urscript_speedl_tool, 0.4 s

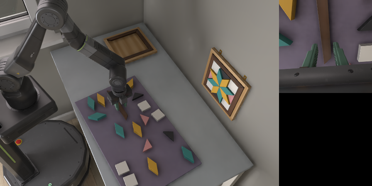R -94 1119 763, 0 100 0, 86 0 51, 32. Base. Camera 1169, 0 80 60, 100 0 0

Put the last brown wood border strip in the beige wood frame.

speedl(in_tool([0.018, 0.003, 0.045, 0.00, 0.00, 0.00]), a=5)
rq_move(180)
set_base([0.000, 0.000, 0.000])
